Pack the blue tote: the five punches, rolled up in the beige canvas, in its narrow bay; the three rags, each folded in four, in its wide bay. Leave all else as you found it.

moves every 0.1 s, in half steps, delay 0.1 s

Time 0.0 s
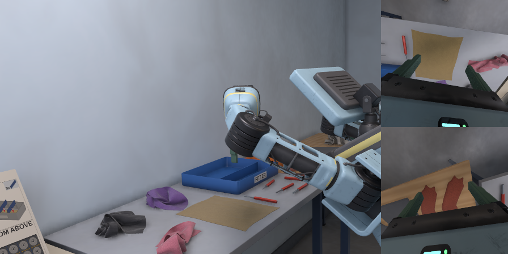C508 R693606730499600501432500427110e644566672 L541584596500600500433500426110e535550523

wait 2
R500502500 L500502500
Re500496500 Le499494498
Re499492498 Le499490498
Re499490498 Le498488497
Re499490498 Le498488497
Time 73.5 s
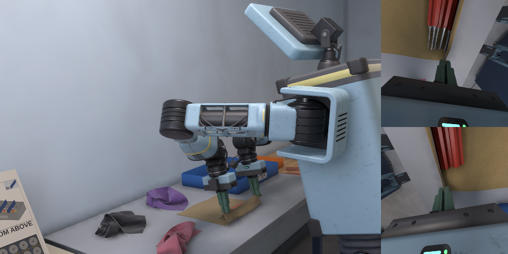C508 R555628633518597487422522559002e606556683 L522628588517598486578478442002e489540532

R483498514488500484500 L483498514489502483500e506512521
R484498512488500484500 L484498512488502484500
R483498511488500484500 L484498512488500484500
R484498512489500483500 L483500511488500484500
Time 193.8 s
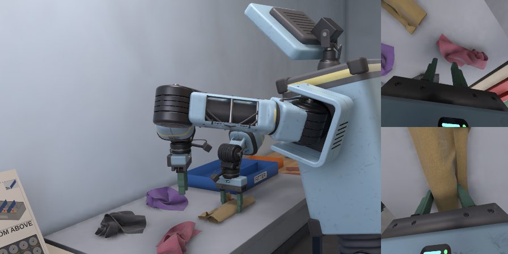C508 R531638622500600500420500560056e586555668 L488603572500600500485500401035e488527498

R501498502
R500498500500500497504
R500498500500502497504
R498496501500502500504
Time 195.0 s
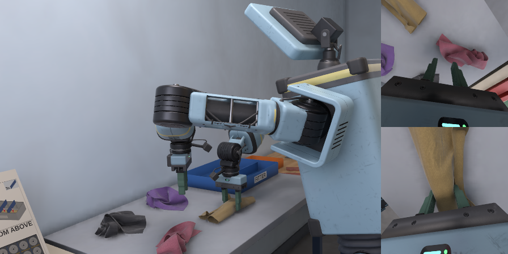C508 R531636622501600500420501561043e585554668 L488603572500600500485500401035e488527498

hold
R500502500498500501510
R500502500500498503505
hold
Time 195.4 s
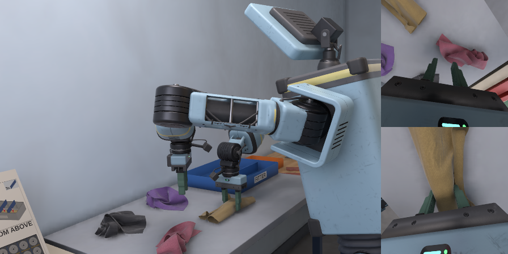C508 R531636622500600500420500561044e586554668 L488603572500600500485500401035e488527498

R500500500500500500500
R500504500
R500506500
R500508500
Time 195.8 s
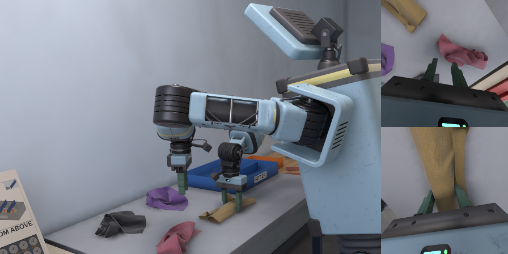C508 R531637622500600500420500560048e586554668 L488603572500600500485500401035e488527498

R500510500
hold
hold
R500504500
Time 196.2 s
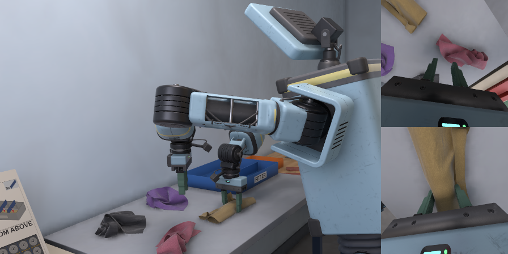C508 R531638622500600500420500560048e586555668 L488603571500600500485500401035e488527498

R500504500500500500493
hold
R500504500499500498493
hold
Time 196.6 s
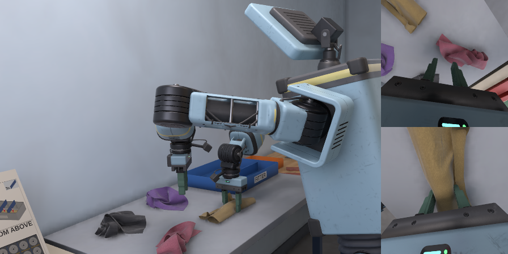C508 R531638622499600500420499560044e586555668 L488603571500600500485500401035e488527498

R502504499500500500493
hold
R500504500
hold
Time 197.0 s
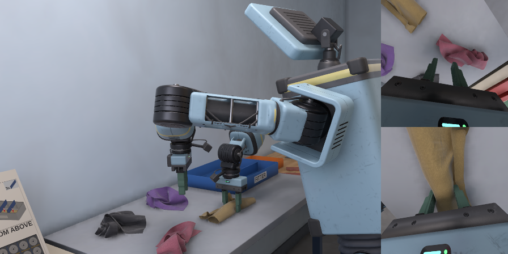C508 R531638622500600500420500560043e586555668 L488603572500600500485500401035e488527498

hold
hold
hold
hold
hold
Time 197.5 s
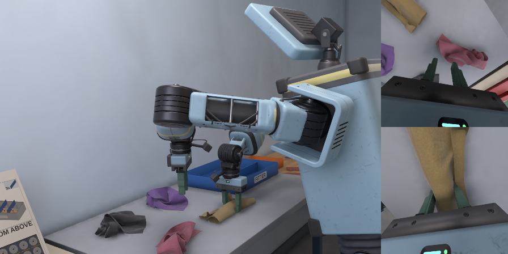C508 R531638622500600500420500560043e586555668 L488603571500600500485500401035e488527498

hold
R500502500
R500500500
R500498500
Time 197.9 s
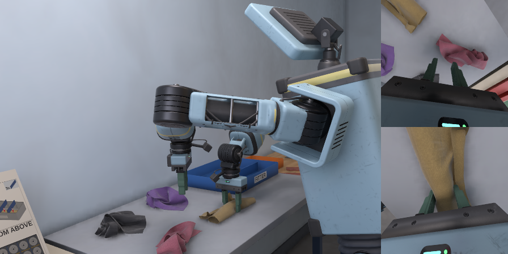C508 R531638622500600500420500560043e586555668 L488603571500600500485500401035e488527498

R500496500
hold
R500496500
hold
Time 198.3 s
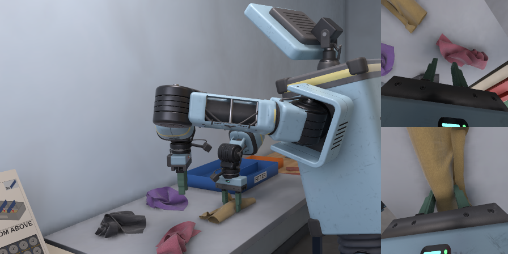C508 R531637622500600500420500560043e586555668 L488603572500600500485500401035e488527498

hold
hold
hold
hold
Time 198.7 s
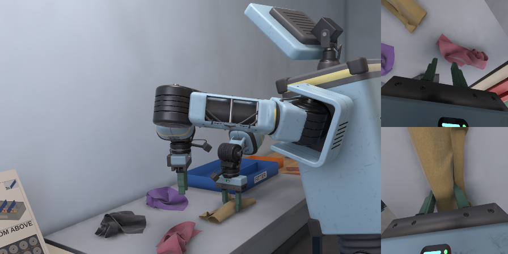C508 R531637622500600500420500560043e586555668 L488603572500600500485500401035e488527498

hold
hold
R500498500
R500496500
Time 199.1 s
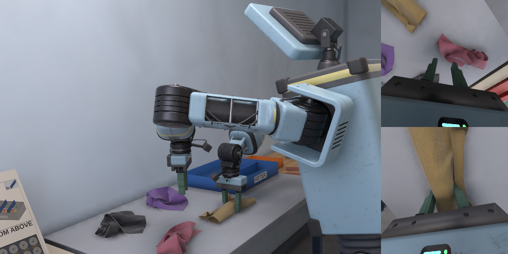C508 R531637622500600500420500560043e586555668 L488603572500600500485500401035e488527498

R500494500502500499500
R500494500
R500496500
R500498500500500500493
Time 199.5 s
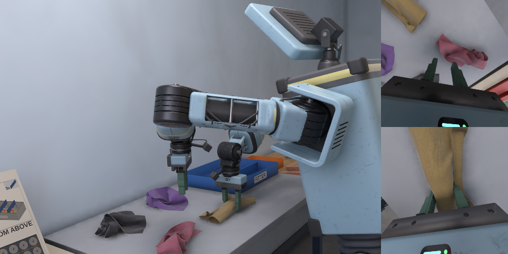C508 R531636622500600500420500560036e586554668 L488603571500600500485500401035e488527498

hold
hold
R498500501500500500493
hold
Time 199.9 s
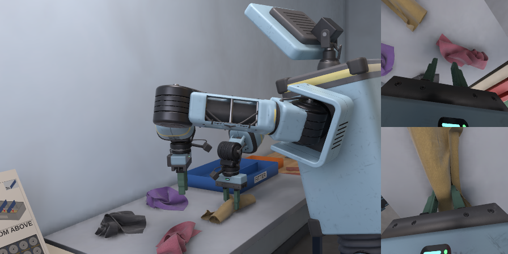C508 R531635622500600500420500560030e586554668 L488603572500600500485500401035e488527498

R500500500500500500493
hold
hold
hold
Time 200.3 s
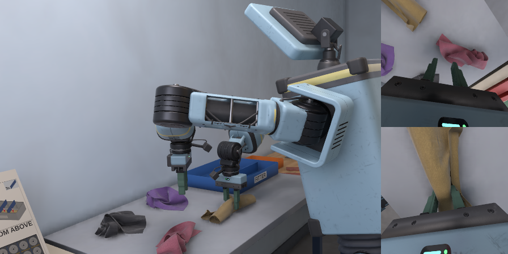C508 R531635622500600500420500560030e586554668 L488603572500600500485500401035e488527498

R500502503500500500510
R500502503500500500506
hold
R500502500
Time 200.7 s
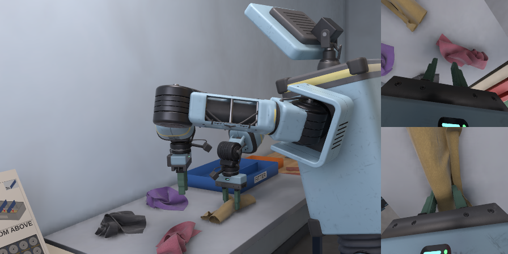C508 R531636622500600500420500560036e586554668 L488603572500600500485500401035e488527498

R500504500
R502508499
R502510499
R500510500
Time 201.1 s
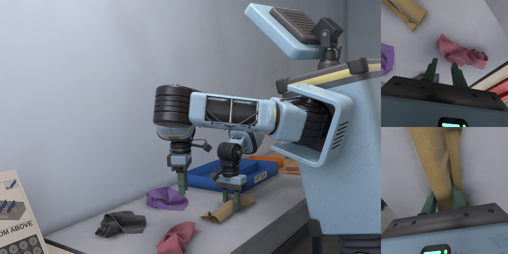C508 R531637622500600500420500560036e586554668 L488603572500600500485500401035e488527498

R500506500
hold
hold
R500502500
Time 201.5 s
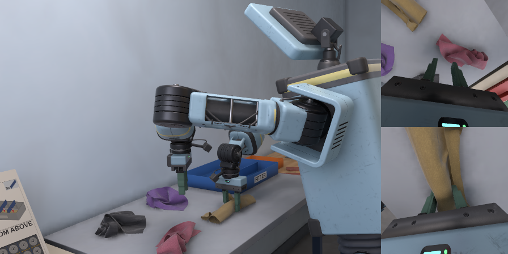C508 R531638622500600500420500560036e586555668 L488603572500600500485500401035e488527498

R500502500500500500495
hold
hold
R500502500500500500495
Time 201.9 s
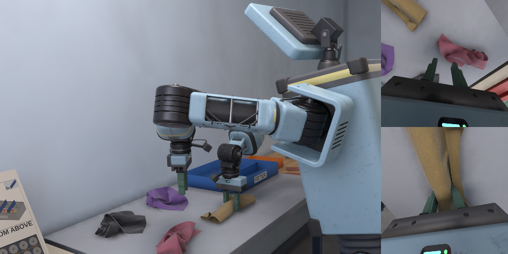C508 R531638622500600500420500560031e586555668 L488603572500600500485500401035e488527498

hold
hold
hold
R500502500500500500495
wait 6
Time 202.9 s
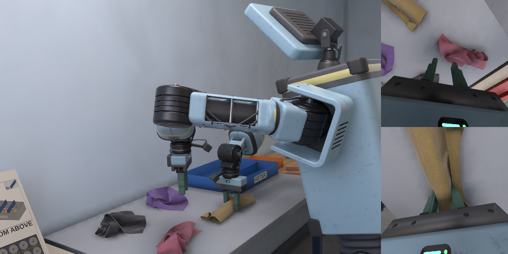C508 R531638622500600500420500560030e586555668 L488603572500600500485500401035e488527498

R500500500
R500496500
R500494500
R500494500500500500504
R500494500
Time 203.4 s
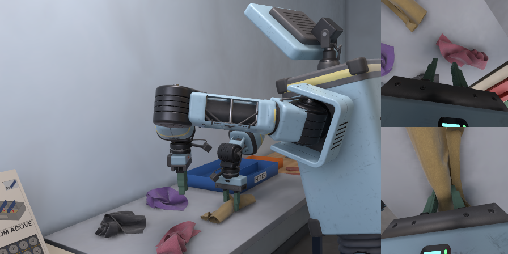C508 R531637622500600500420500560030e586555668 L488603572500600500485500401035e488527498

R500492500
hold
R500496500498502501500
R499496498
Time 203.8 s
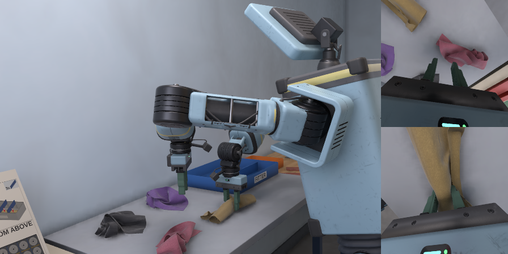C508 R531636622500600500420500560030e586554668 L488603572500600500485500401035e488527498

R500496500500500500500
hold
hold
hold
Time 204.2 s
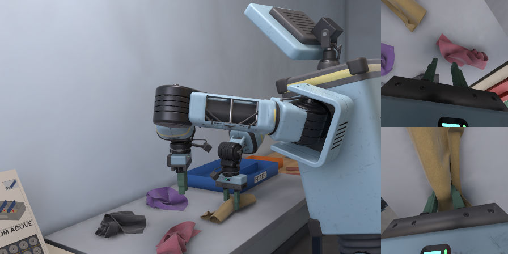C508 R531636622500600500420500560030e586554669 L488603572500600500485500401035e488527498

hold
hold
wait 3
R499496498
R499494498
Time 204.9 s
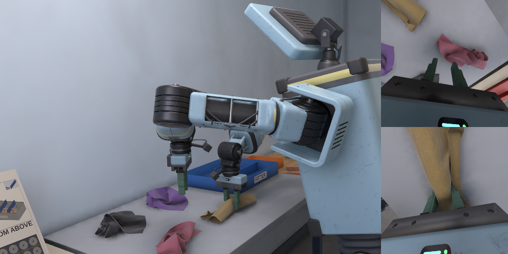C508 R531636622500600500420500560029e586554669 L488603572500600500485500401035e488527498

R499492498
R500490500
R500488500
R500486500
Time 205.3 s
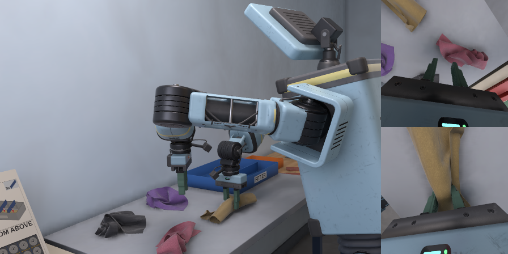C508 R531635622500600500420500560029e586553669 L488603572500600500485500401035e488527498

R500484500
R501482502
R502476503
R502474503
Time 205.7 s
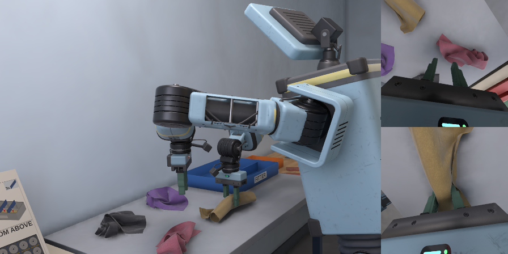C508 R531632622500600500420500560029e586552669 L488603572500600500485500401035e488527498

R501480504
R500486503
hold
hold
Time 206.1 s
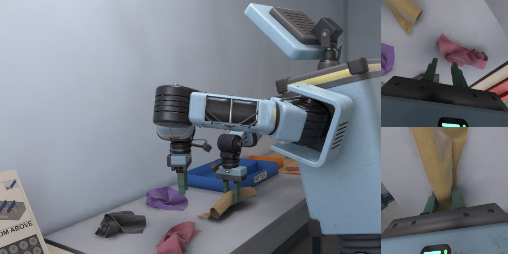C508 R531628623500600500420500560029e587550670 L488603572500600500485500401035e488527498

R502498499
hold
hold
hold
R500496500500500500504
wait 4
R505492506
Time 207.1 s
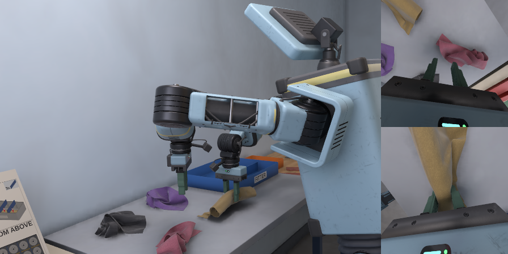C508 R531628623500600500420500560029e587550670 L488603572500600500485500401035e488527498

R508486514
R513482520
R516484523
R519484528
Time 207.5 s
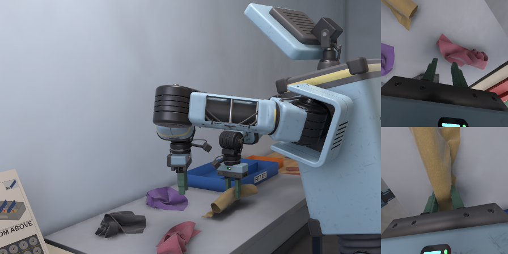C508 R533626626500600500420500560028e589548673 L488603572500600500485500401035e488527498

R522482534
R527482540
R532484544
R534486547e541482529
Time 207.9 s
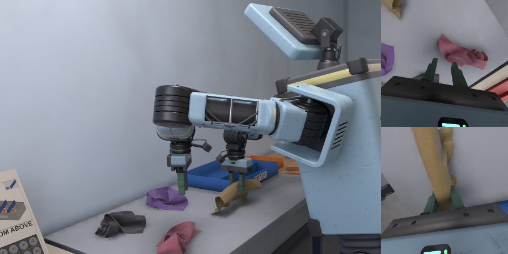C508 R538623634500600500420500560028e596546678 L488603572500600500485500401035e488527498

R535488551502500499500e545482528
R534490550e547488527
R537492550e549492527
R539494553e554494526
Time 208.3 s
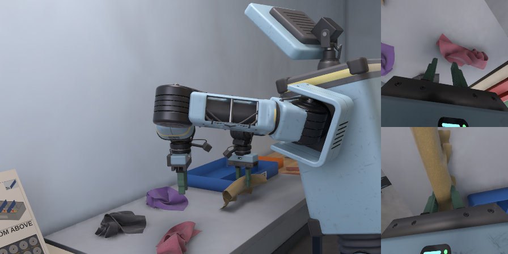C508 R546621645500600500420500560028e606543684 L488603572500600500485500401035e488527498

R539492556e557492524
R539492556e559492523
R542496556e559494520
R542494556e560494519
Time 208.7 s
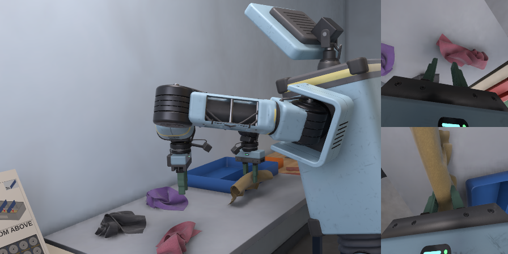C508 R555620657500600500420500560028e618542690 L488603572500600500485500401035e488527498

R540492557e560492514
R542496556e557496511
R540494557e556496509
R538496554e552498508
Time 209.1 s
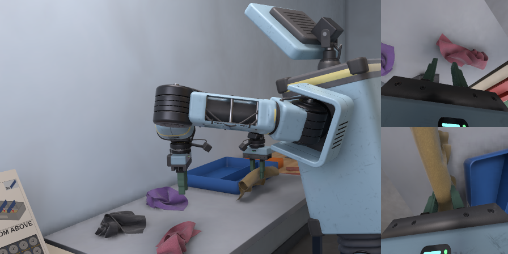C508 R564620670500600500420500560028e631541693 L488603572500600500485500401035e488527498

R537496550e548498506
R532494546e542496502
R530496545
R528496542
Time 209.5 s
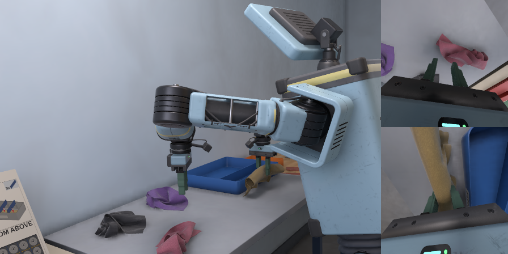C508 R572620680500600500420500560028e642541694 L488603572500600500485500401035e488527498

R527498540
R525496539
R525496539
R523496535
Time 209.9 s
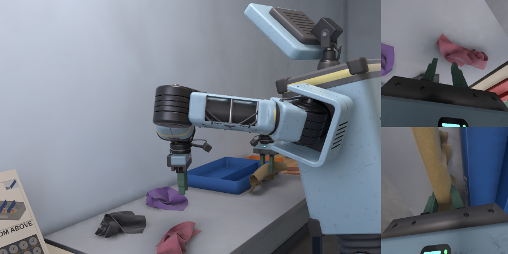C508 R578620689500600500420500560028e650541694 L488603572500600500485500401035e488527498

R519496534
R514496527
R510496523
R505496519
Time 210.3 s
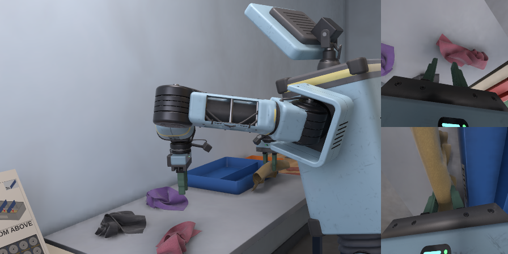C508 R582620696500600500420500560028e654542694 L488603572500600500485500401035e488527498

R502496516
R498496514
R497496512
hold
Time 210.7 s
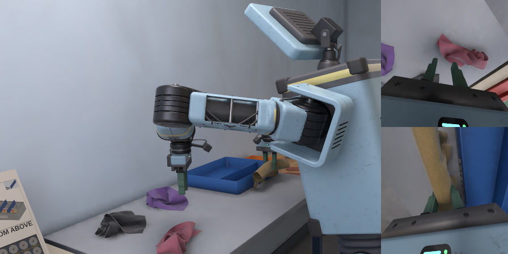C508 R582619700500600500420500560028e655542694 L488603572500600500485500401035e488527498

hold
R499496498500498500504
hold
R500498500500500500500
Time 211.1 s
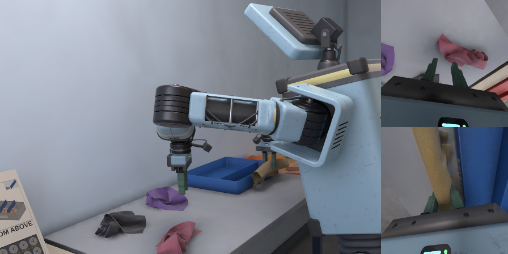C508 R582619700500600500420500560028e655542694 L488603572500600500485500401035e488527498

hold
R502496499
hold
hold
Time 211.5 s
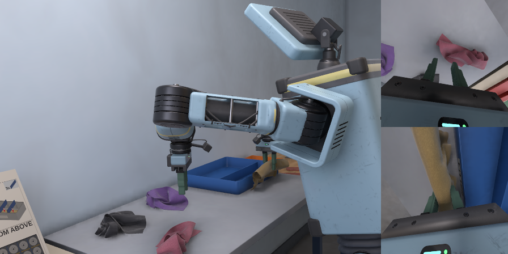C508 R582620700500600500420500560028e655542694 L488603572500600500485500401035e488527498

hold
R498496501
R489494506
R480490513
R475490517e471492502
R474492518e471492502
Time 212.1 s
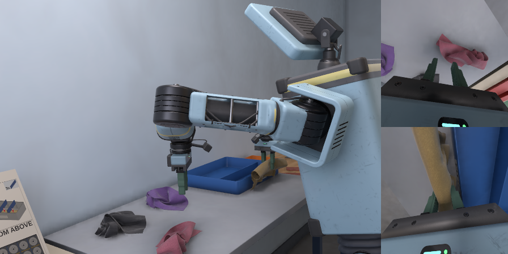C508 R580619702500600500420500560028e653542694 L488603572500600500485500401035e488527498

R472494519e470496501
R472496519
R469498522
R467502523
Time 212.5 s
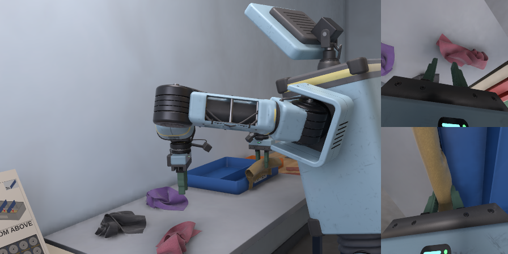C508 R574618706500600500420500560028e646541694 L488603572500600500485500401035e488527498

R467504523
R469508522
R473522521
R476532519
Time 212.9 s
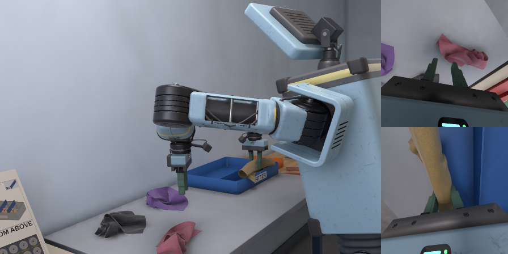C508 R567620711500600500420500560027e638542694 L488603572500600500485500401035e488527498

R477534516
R478528515
R481522512
R486518511
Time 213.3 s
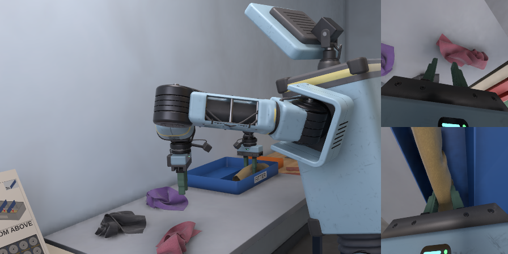C508 R561628715500600500420500560027e630547693 L488603572500600500485500401035e488527498

R487514510
R491512507
R489510506
R492508506
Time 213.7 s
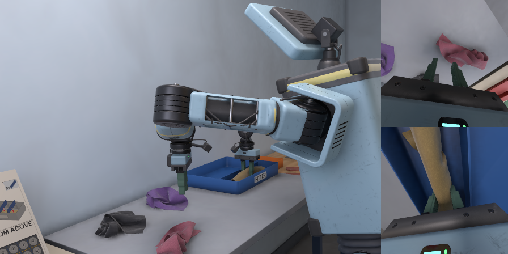C508 R559632717500600500420500560027e626550692 L488603572500600500485500401035e488527498

R497504502
hold
hold
hold
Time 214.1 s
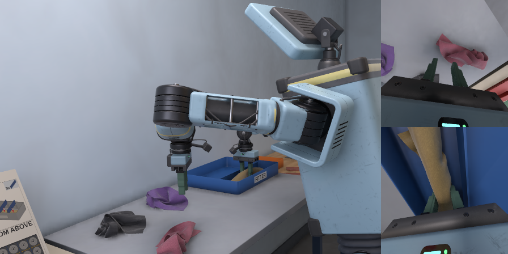C508 R558633718500600500420500560027e624551691 L488603572500600500485500401035e488527498

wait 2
R500500500
R500502500
R502504499
R502506499
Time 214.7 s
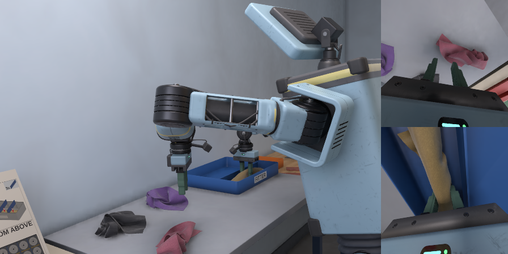C508 R558633718500600500420500560027e624551691 L488603572500600500485500401035e488527498

R502508499
R502510499499502498500
hold
hold
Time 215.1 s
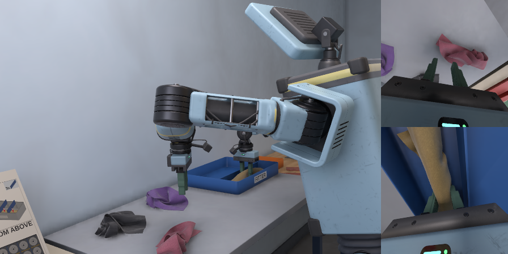C508 R558633718500600501420499561028e624551691 L488603571500600500485500401035e488527498

hold
R504518499497498500510
R504522499497498500509
R504516499
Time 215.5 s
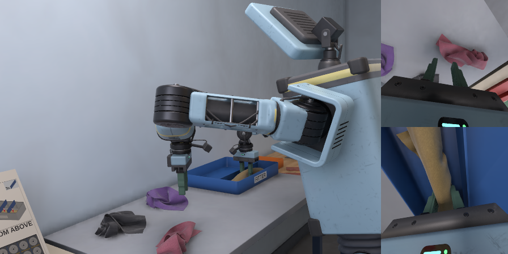C508 R558634718500600500420500560035e624552691 L488603571500600500485500401035e488527498

R503502498500500500505
R506502498
R506502498499500498506
R506502495
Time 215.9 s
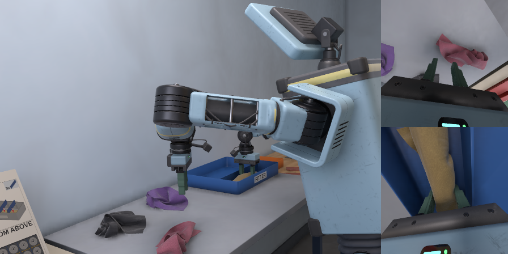C508 R559636717500600500420500560043e625552691 L488603571500600500485500401035e488527498

R505500493500500500506
R505500496
R503500498500500500507
R503500498
